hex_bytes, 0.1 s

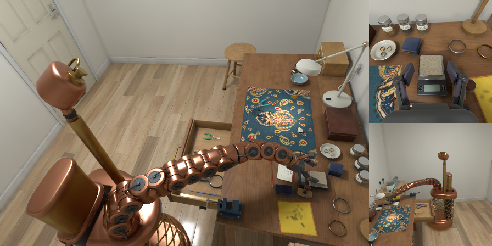R 456 1059 559, 80 57 -20, -24 0 -97, 76. Camera 1256, -11 74 66, 99 15 0

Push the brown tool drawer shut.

7E87FB7548037F27FE3E3
